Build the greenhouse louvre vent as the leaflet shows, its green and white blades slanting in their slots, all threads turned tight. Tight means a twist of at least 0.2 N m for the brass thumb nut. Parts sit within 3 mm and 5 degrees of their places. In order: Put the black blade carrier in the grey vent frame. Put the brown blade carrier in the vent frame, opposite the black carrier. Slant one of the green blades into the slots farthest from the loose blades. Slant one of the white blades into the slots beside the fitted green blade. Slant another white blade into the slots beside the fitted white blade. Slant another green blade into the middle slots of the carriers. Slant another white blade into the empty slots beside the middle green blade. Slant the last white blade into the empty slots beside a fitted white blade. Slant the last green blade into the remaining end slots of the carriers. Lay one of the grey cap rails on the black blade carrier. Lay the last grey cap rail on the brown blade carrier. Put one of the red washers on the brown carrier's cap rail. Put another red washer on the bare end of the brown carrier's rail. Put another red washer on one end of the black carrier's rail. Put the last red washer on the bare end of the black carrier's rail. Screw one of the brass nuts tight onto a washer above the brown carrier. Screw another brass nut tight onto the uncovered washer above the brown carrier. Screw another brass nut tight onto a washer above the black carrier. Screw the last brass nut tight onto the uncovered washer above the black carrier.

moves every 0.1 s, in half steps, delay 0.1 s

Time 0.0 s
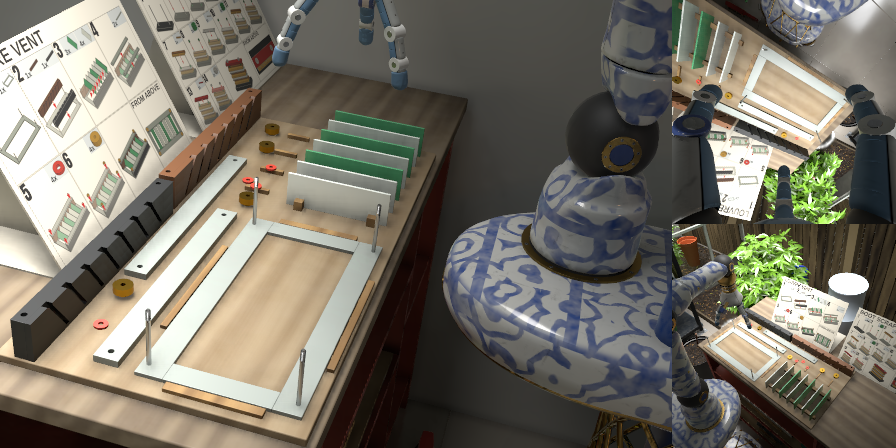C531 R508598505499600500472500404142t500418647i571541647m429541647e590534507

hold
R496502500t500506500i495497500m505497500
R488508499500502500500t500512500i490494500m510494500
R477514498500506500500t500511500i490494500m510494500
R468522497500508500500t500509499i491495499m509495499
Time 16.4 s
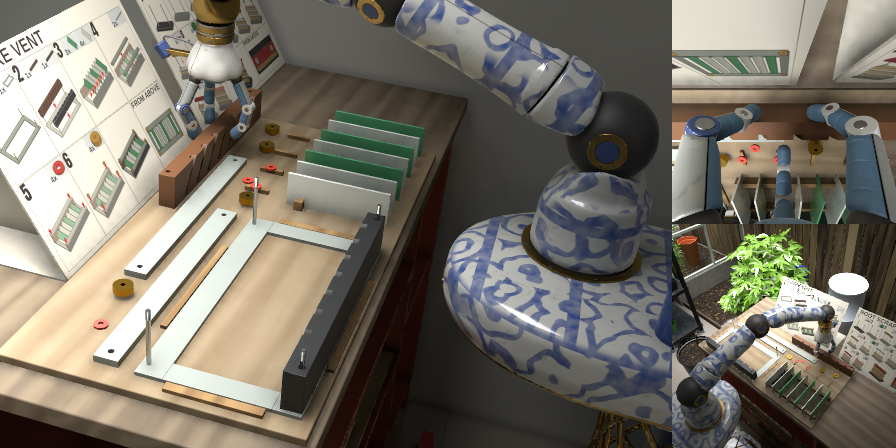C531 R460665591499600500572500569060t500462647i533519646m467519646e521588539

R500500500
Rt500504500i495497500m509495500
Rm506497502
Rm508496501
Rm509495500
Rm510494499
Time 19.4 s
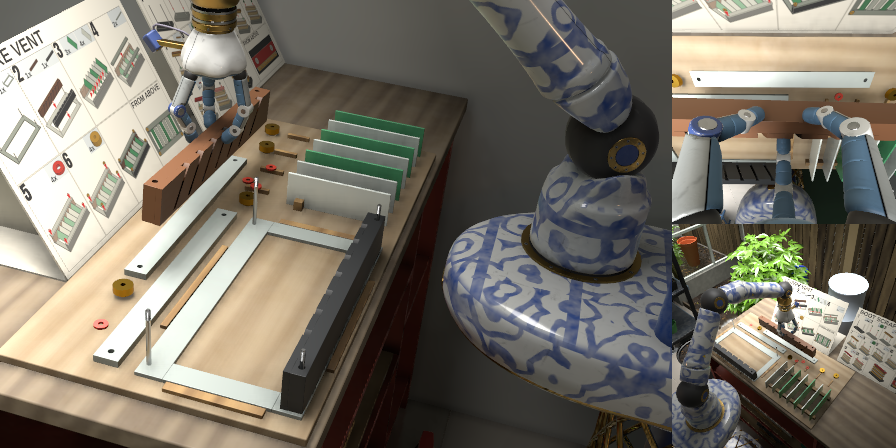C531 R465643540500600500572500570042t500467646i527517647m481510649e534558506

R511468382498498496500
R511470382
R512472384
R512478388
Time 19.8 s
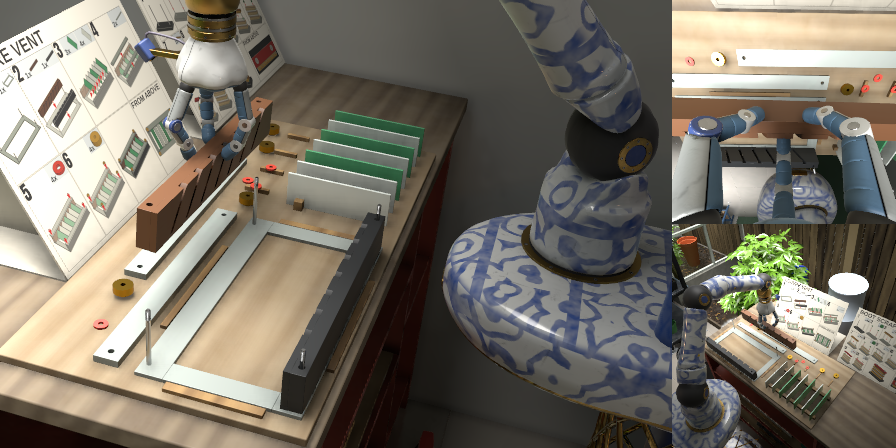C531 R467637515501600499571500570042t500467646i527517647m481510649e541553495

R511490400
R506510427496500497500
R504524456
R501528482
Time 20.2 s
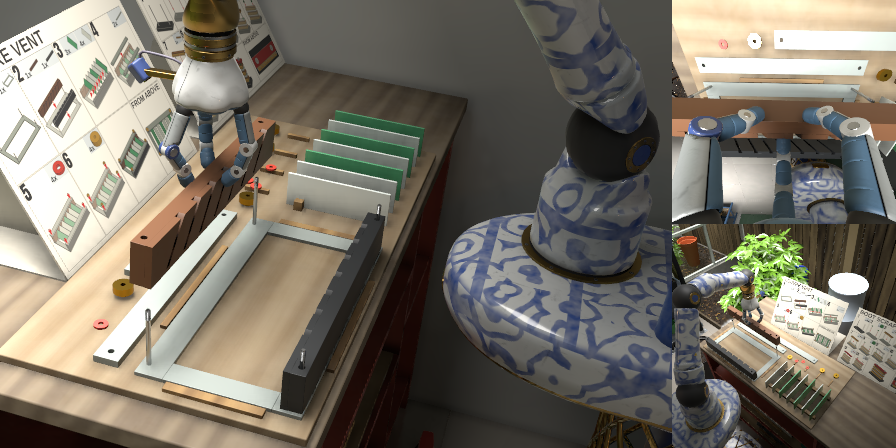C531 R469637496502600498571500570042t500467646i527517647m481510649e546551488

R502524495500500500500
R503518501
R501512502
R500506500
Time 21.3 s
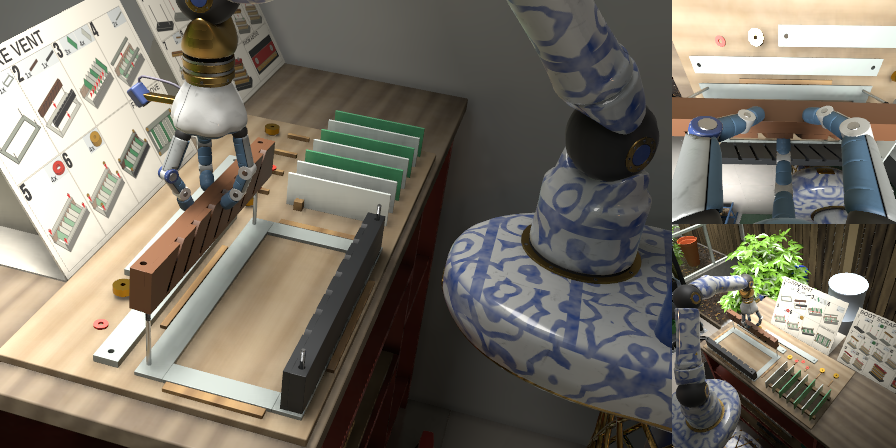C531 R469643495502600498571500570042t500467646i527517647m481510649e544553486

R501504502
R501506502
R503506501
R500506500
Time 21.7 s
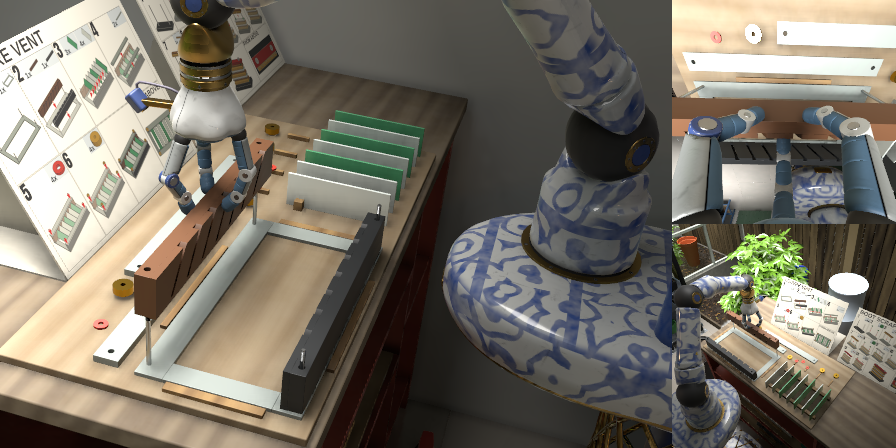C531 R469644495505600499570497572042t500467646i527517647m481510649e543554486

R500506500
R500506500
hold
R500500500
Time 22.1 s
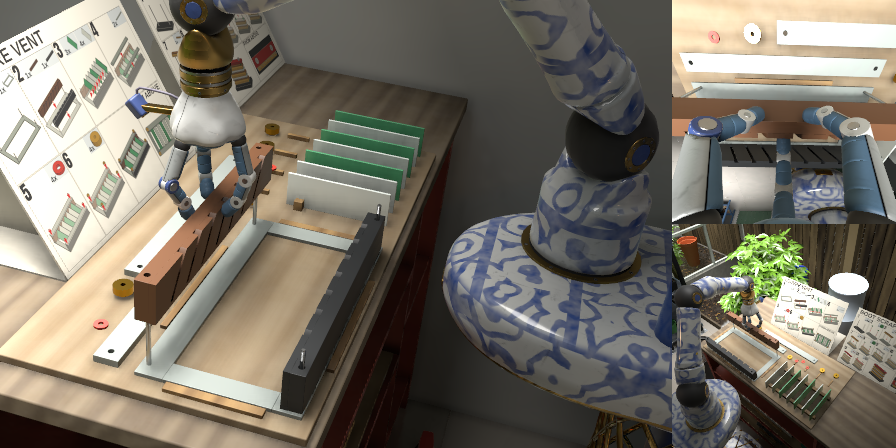C531 R469646495505600499570497572042t500467646i527517647m481510649e542555486

hold
hold
R500508500
R500520500499500498500
R500532500
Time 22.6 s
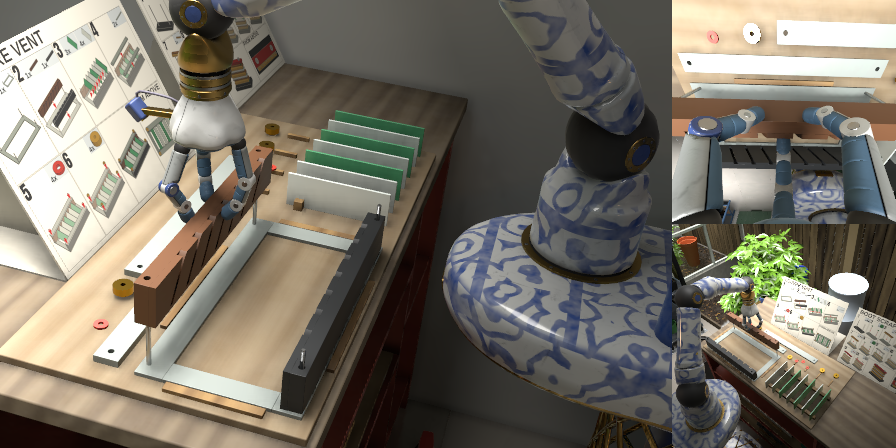C531 R469648495505600499570497572042t500467646i527517647m481510649e542555486

R500540500
R502546499
R500544500
R500538500
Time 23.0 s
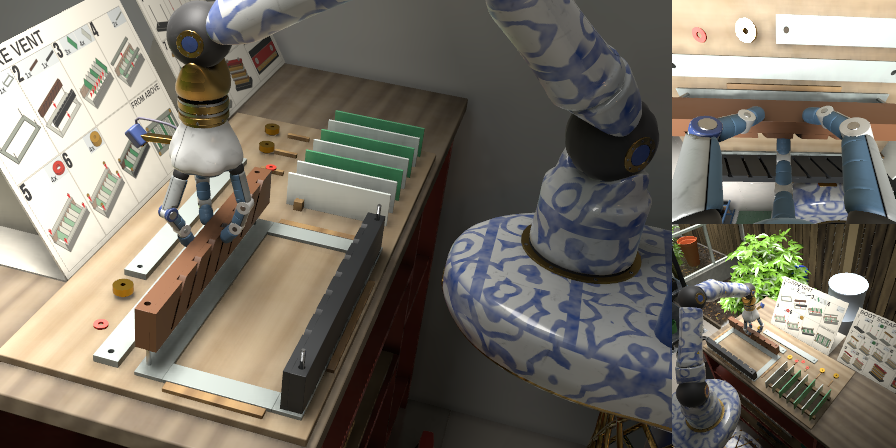C531 R469657495506600499570497572042t500467646i527517647m481510649e539558485

R501530502
R501520502
R500514500
R500506500
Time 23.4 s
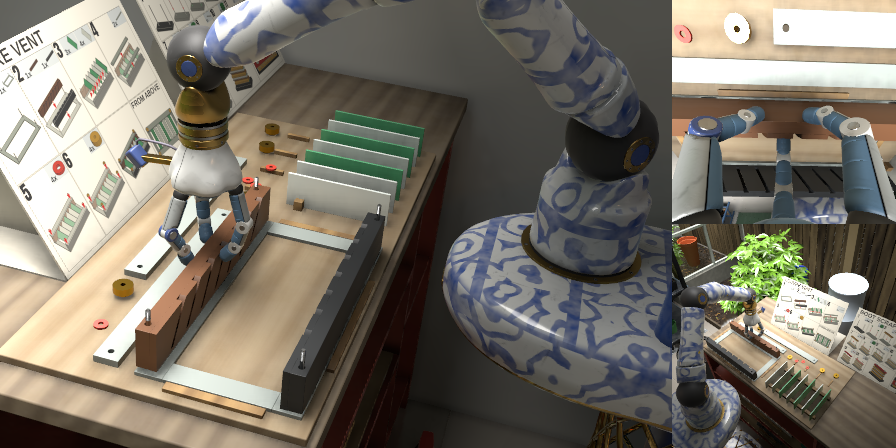C531 R469663495506600499570497572042t500467646i527517647m481510649e536560484

R500502500
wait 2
R500500500t500500501i500499500m506497498
Rt500499500i500499500m500499500
Ri501501500m499500500
R500498500t500498500i501502500m499501500
R502496499t500498500i502502500m499501500
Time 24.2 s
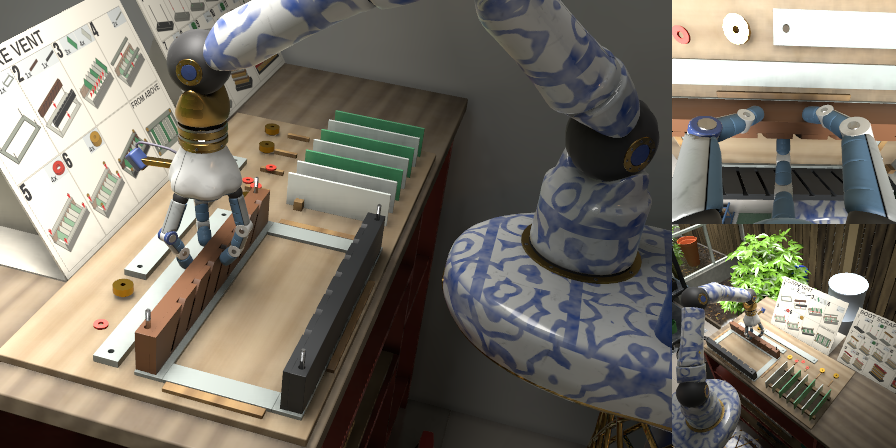C531 R469664495505600499570497571044t500466646i528517647m479511649e536561484

R502490499t500497500i503502500m498501499
R500484500t500492500i505503500m493504498
R500476500t500491500i505502500m490506498
R500466500t500494501i503501500m489507499
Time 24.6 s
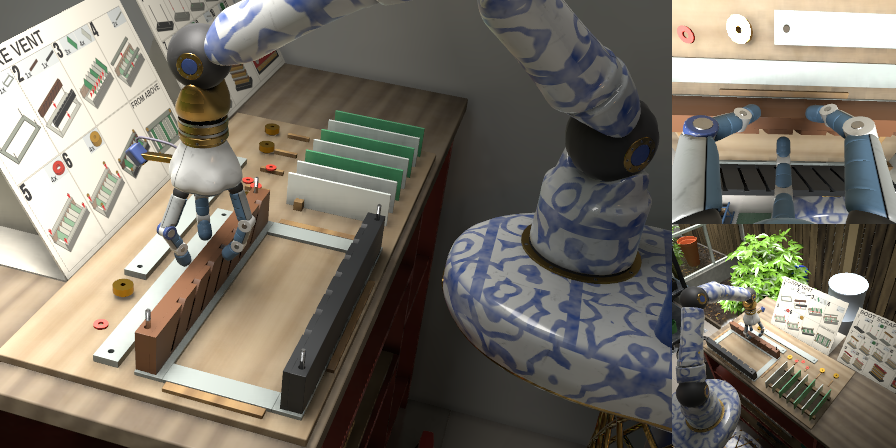C531 R469661495505600499570497572054t500460646i532519647m476513648e536560485

R503460501t500500501i500499500
R501466502t500504501
R500478500t500505500
R498488501t500504500
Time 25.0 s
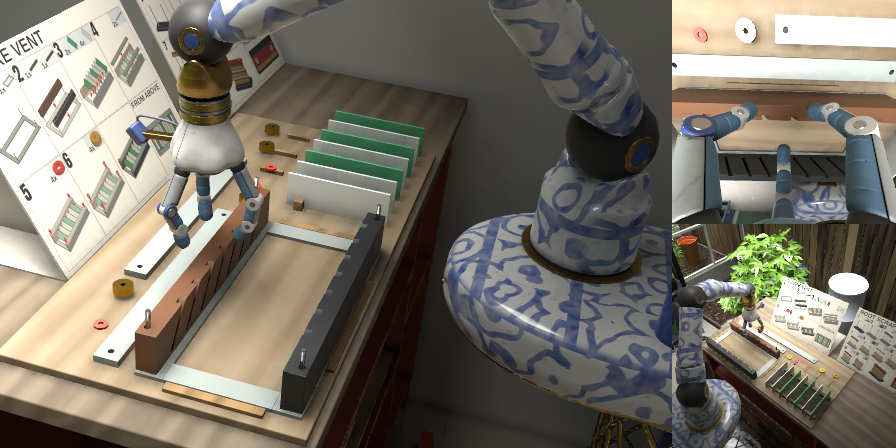C531 R469654495505600499570497572063t500459647i533519647m467519647e539557485

Rm501500500
hold
hold
R510500511500492500500t500504500i497498500m503498500
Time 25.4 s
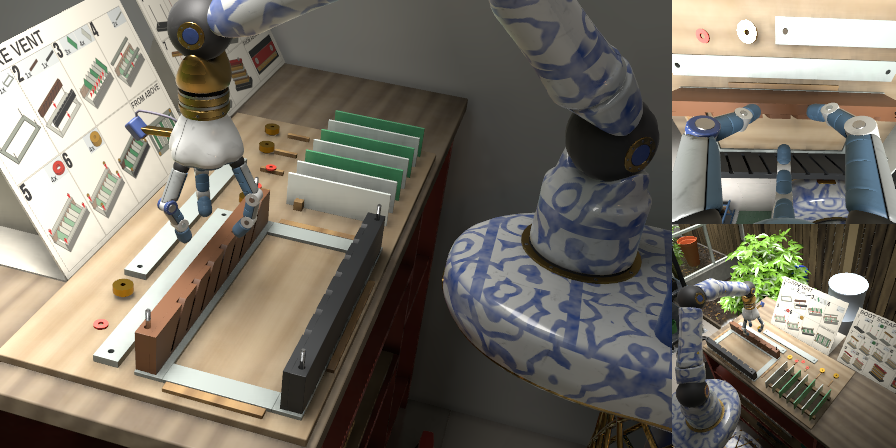C531 R469653495505600499570497572060t500462647i533519647m467519647e539557485

R520498528498482501500t500509500i492496500m508495500
R537496556499468503500t500513500i489494500m511493500
R550494578499456503500t500513500i489494500m512493500
R563492598497442504500t500512499i489493499m511494499
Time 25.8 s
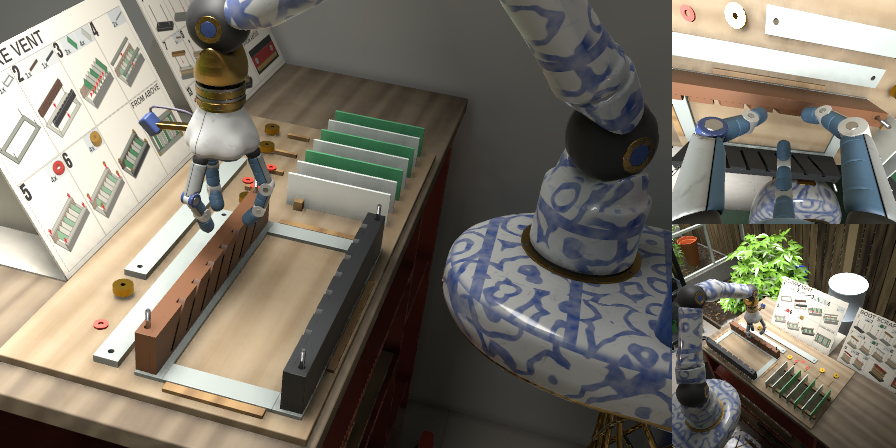C531 R474653503504600499557498582041t500472647i525515647m475514647e542554489

R571492610497434504500t500507498i491495497m509495497
R576492617499432503500t500502500i498499500m503499500
R576492615498432501500t500502500i498499499m503498499
R574490616498432501500t500510496i489493494m512493494
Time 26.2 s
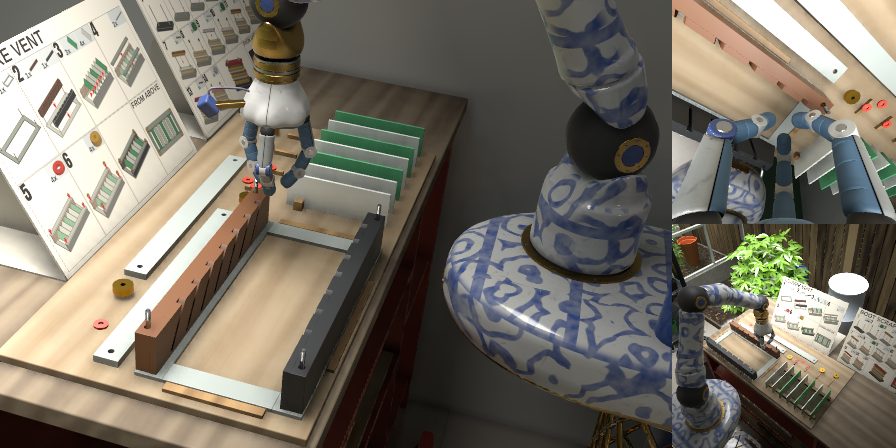C531 R489651526502600499514500599023t500480646i517510646m484509646e551545501

R575492618499432503500t500501500i499500500m501500500
R573492614501432502500t500502499i497498499m503498499
R573494614501432502500t500505498i494496498m507496497
R569500611501436502500t500498501i503502502m496502502
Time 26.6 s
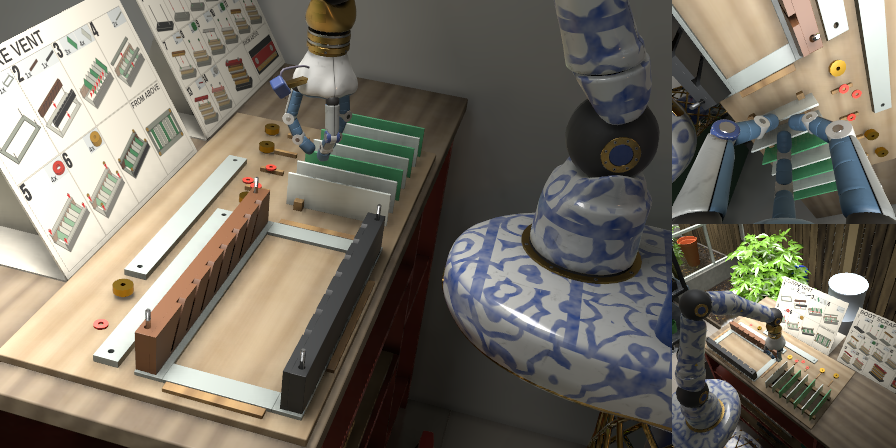C531 R505650551500600500465500594013t500484645i512507644m489507645e560541512

R565510602501440502500t500496502
R548524575503456501500
R528534546502472499500
R512534521502486499500
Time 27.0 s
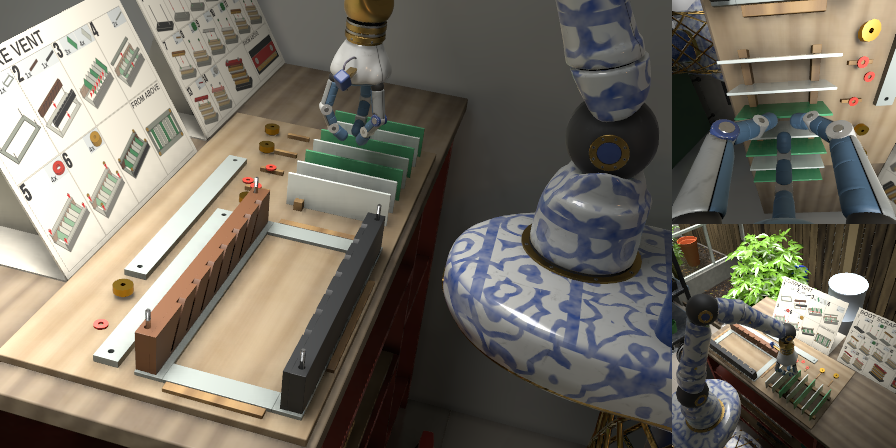C531 R517653570499600500433499575019t500482646i515509646m485508646e562541521

R503528505
R500520500
R500514500
R500508500
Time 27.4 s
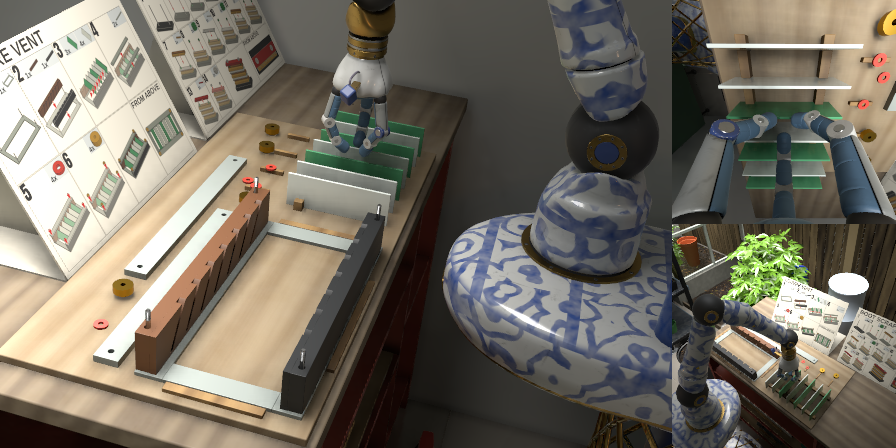C531 R518659571499600500431499572020t500482646i515509646m485509646e559543524

hold
hold
hold
R500508500
R500518500
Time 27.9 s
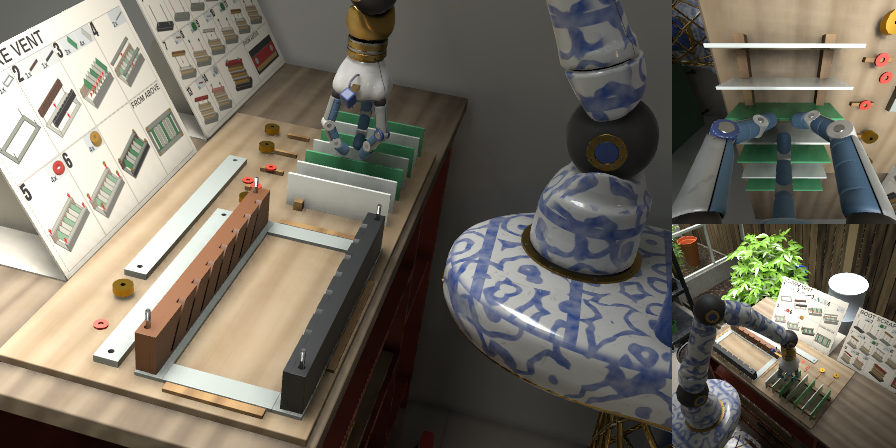C531 R518659571499600501431499572020t500482646i515509646m485509646e558543524

R498522501
R498520501
R500514500
R501510502
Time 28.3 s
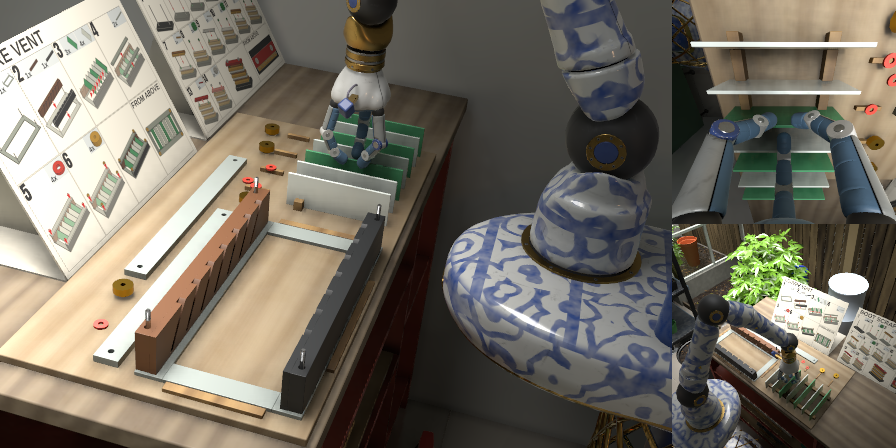C531 R517664571500600500431499572020t500482646i515509646m485509646e556545526

hold
hold
hold
Rt500506500i494496500m507496500
hold
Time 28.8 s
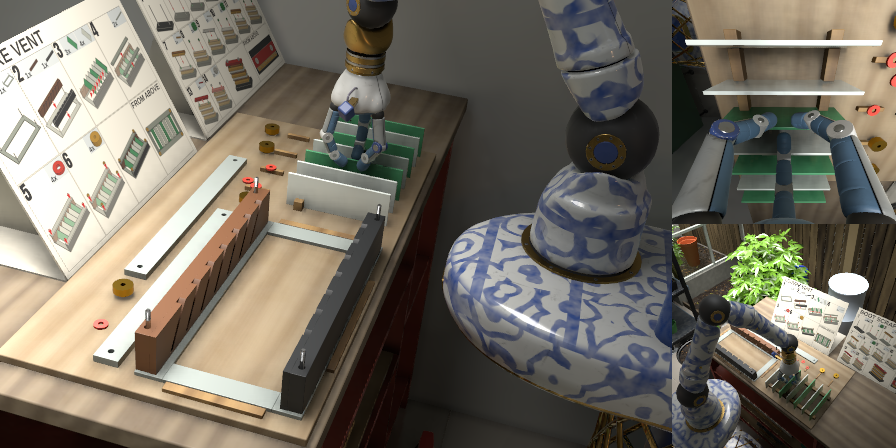C531 R518665572499600501431499572020t500482646i515509646m485509646e555545526

Ri494496500m508496499
Rt500502500m506497498
Rt500502500i496498500m509495497
Rt500503500i495498500m510494496
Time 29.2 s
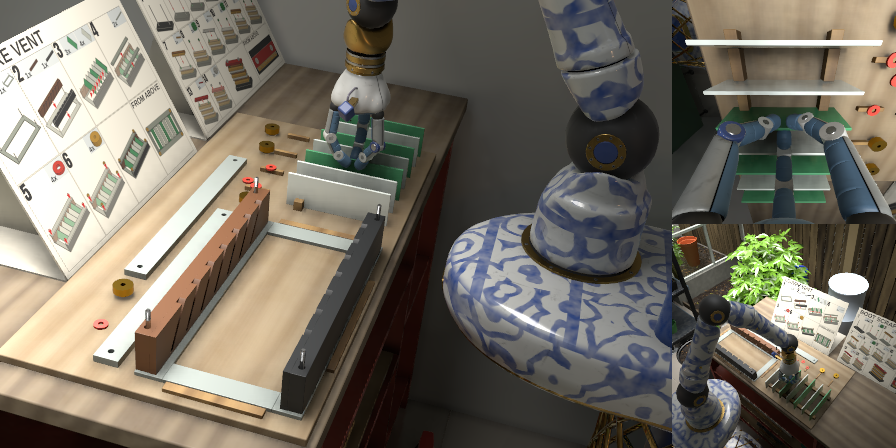C531 R518665572499600501431499572008t500487647i511505647m491505647e555545526

Rt500504499i493498499
Rt500505499i491499498m512493494
Rt500506497i490500496m514492491
Rt500507497i491501495
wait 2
R500494500
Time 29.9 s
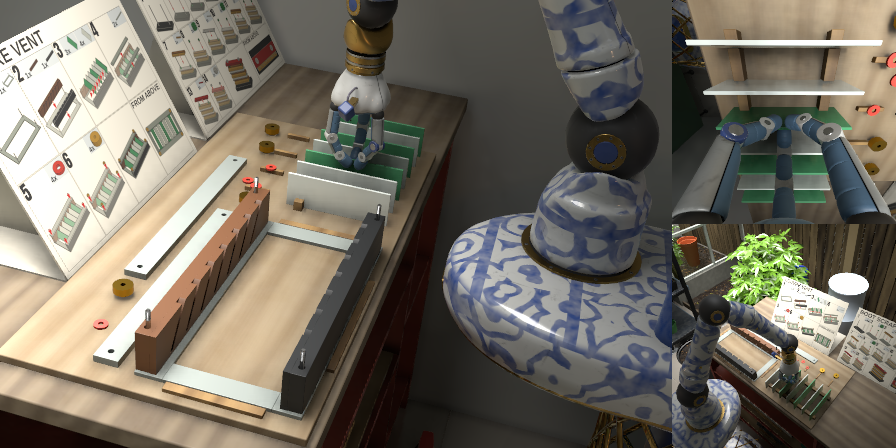C531 R518665572499600501431499572005t500489647i509505647m492505647e555545526

R500486500
R500470500
R499452498
R497432493498502501500
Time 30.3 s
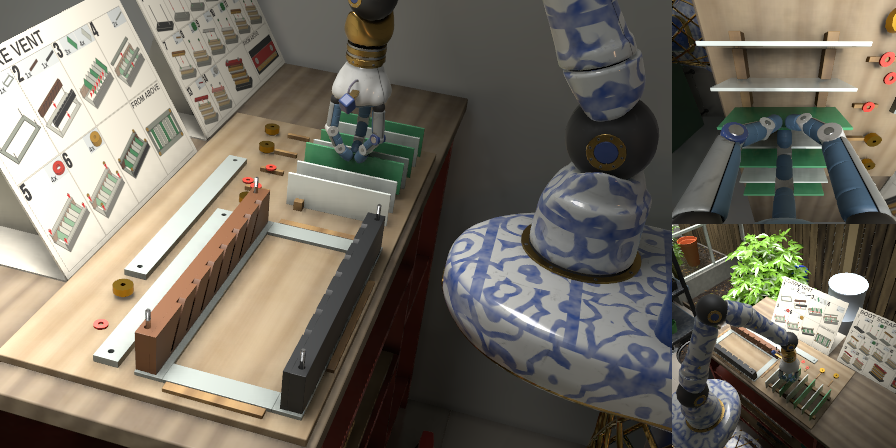C531 R518660572499600501431499572005t500489647i510505647m492505647e557544525

R493422479496500502500
R484432448490500502500
R472448416486500502500
R465468393480500505500
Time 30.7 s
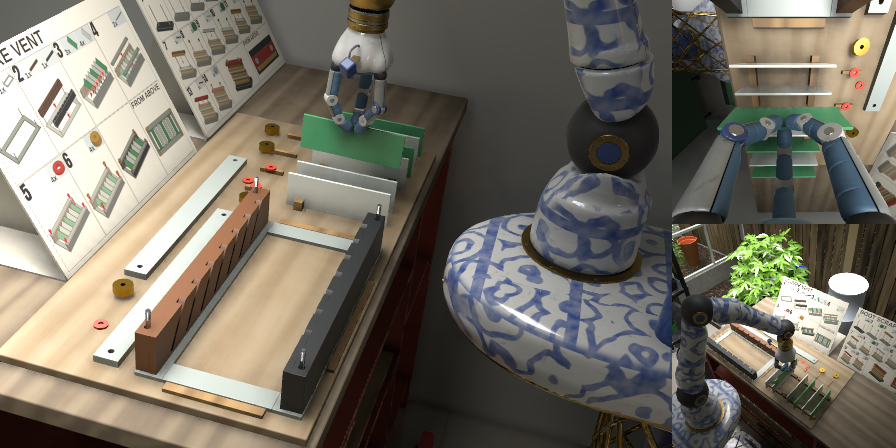C531 R515646564498600496431501572005t500489647i510505647m492505647e566540520

R461484379478500506500
R461494375477500507500
R460498375477500507500
R460498375477500507500
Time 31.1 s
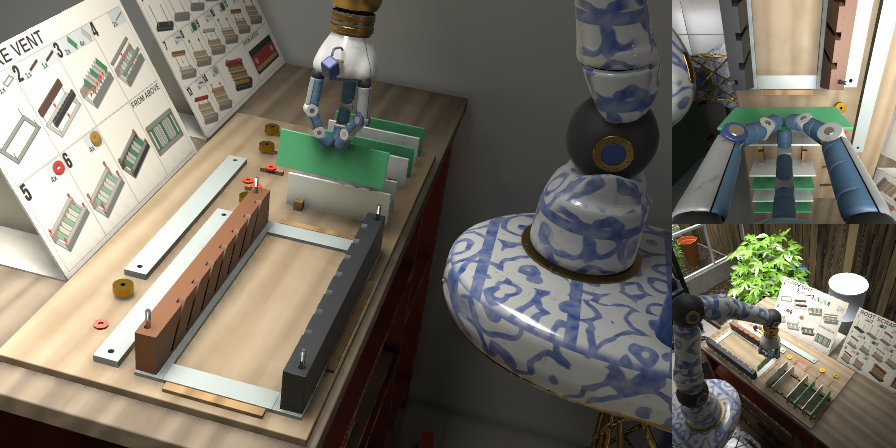C531 R507643538493598482431508572005t500489647i510505647m492505647e570538515

R460498371477500507500
R460498371477500507500
R460498375477500507500
R460498375477500507500
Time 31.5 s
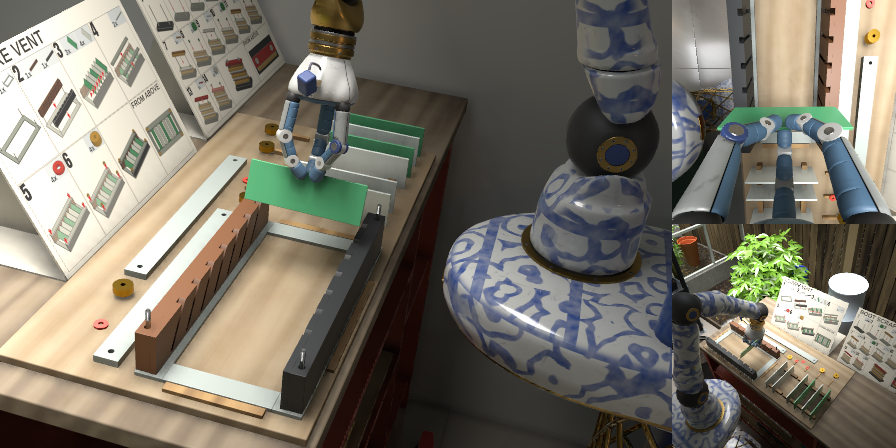C531 R498642512490594467430516570005t500489647i510505647m492505647e570537512

R459498374475500507500
R461504373477500507500e470508479
R461512379479500507500
R469522400483500506500
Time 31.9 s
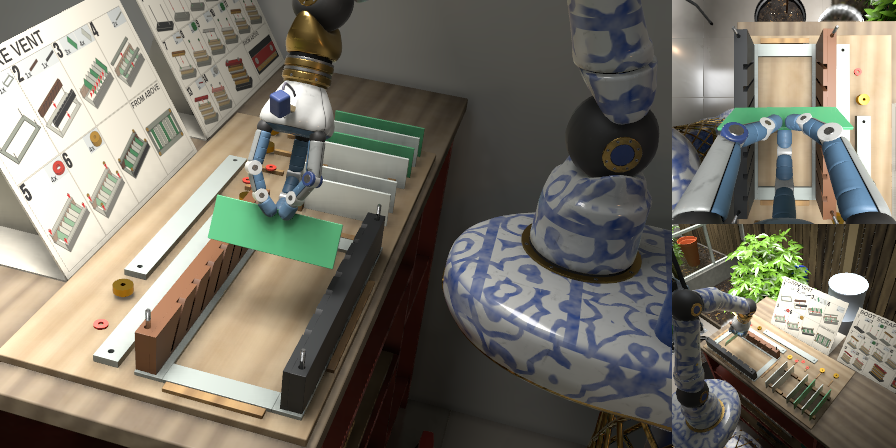C531 R490642485486587453429524566005t500489647i510505647m492505647e565539508

R477530427489500505500
R486530456
R493526475
R497518488
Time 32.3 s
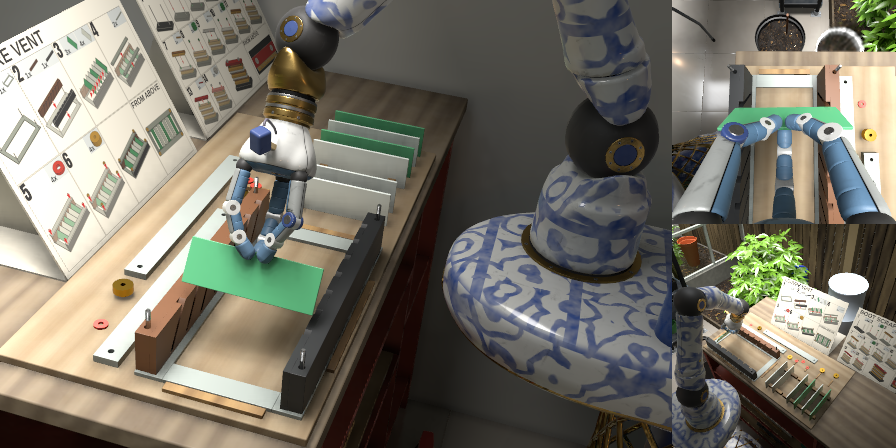C531 R486647471484584448428526564005t500489647i510505647m492505647e558542505

R498512492498500501500
R498506496
hold
hold
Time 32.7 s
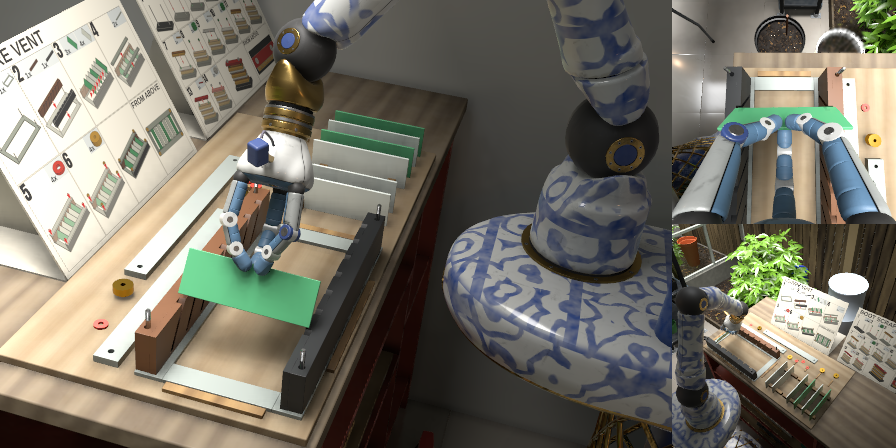C531 R485650470484584447428527564005t500489647i510505647m492505647e556543505

R500500500
hold
R502504504497502499500
R502510508494504496500
R499514503
R497516495
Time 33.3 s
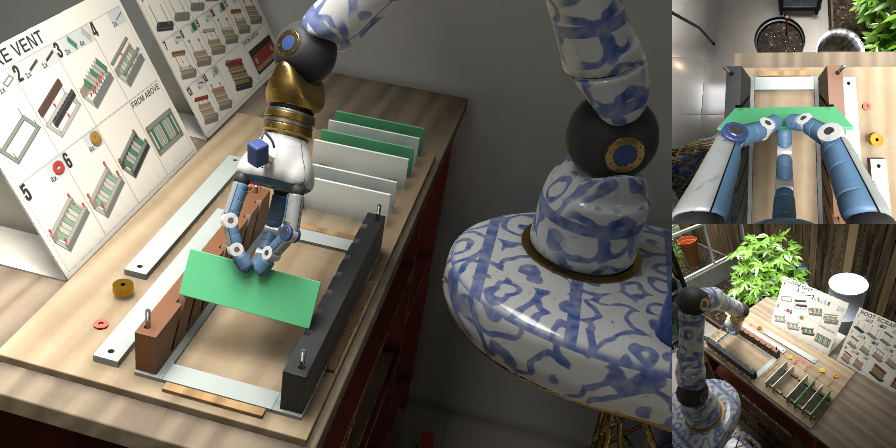C531 R485651470484583446429529565005t500489647i510505647m492505647e555543506

R497520484
R495526480
R494532478
R493534477
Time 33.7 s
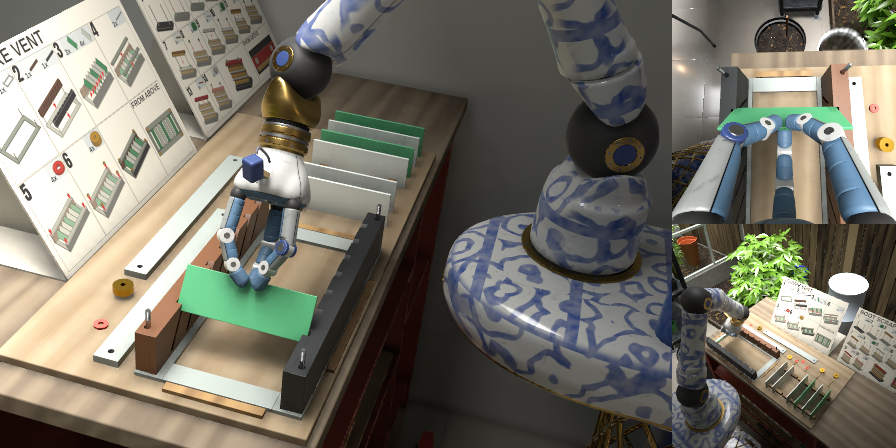C531 R485655468485582445430530565005t500489647i510505647m492505647e551545505

R497532479
R496526482
R499518487
R498510492
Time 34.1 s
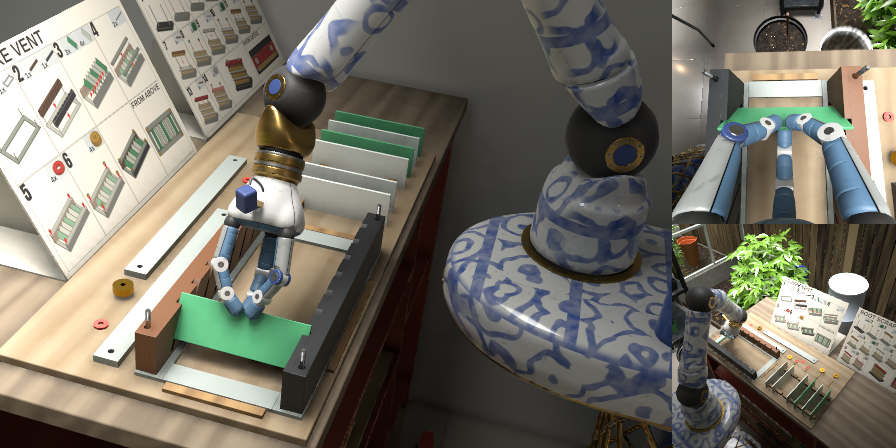C531 R484662463485582445430530565005t500489647i510505647m492505647e546549504

R498504496
hold
hold
hold
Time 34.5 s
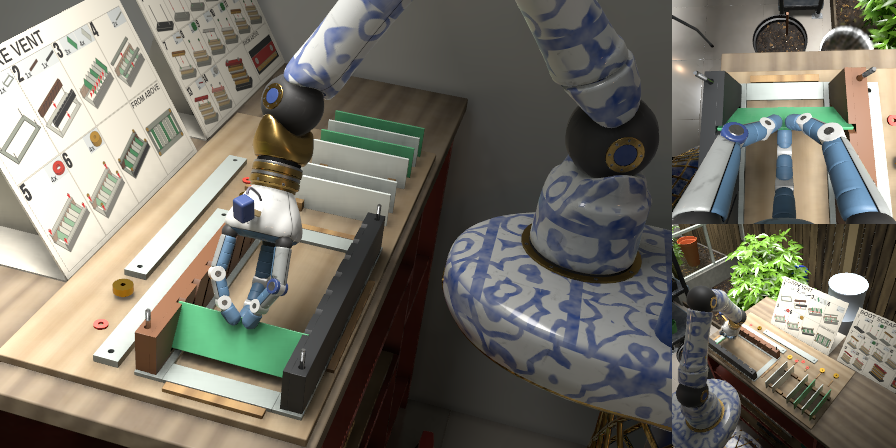C531 R483664462485582445430530565005t500489647i510505647m492505647e545549504

Rt500492499i506504500m494504500
Rt500492498
Rt500492498i506504500m494504500
Rt500492500i507504500m493504500
Rt500497501i503502500m495502500
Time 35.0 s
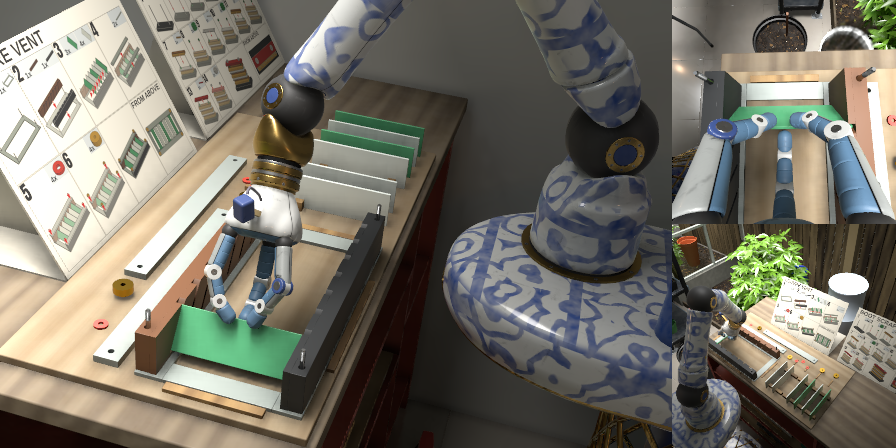C531 R483664462484582445430530565019t500481645i515508647m487509647e545549504

Rt500500502i501501500m497501500
Rt500503501m499499500
hold
hold
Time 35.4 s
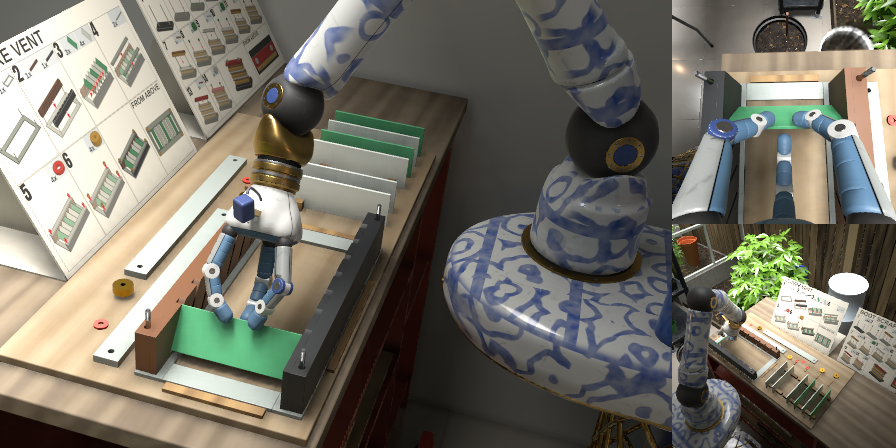C531 R483664462484582445430530565023t500480647i517510647m483510647e545549504

hold
R503488507
R505476515
R511462533502500499500
R516456552505500497500
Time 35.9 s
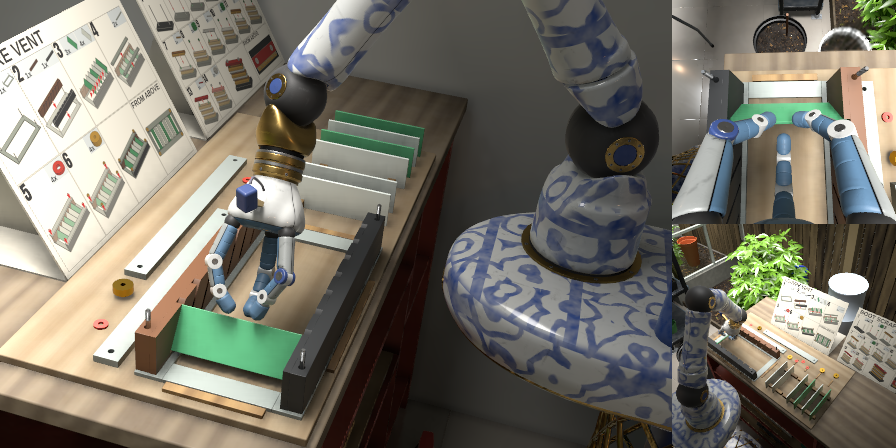C531 R484660464484582446430529565023t500481647i517510647m483509647e547548504

R526462580512500497500
R533474604520500495500
R538484619523498493500
R540490623525498493500
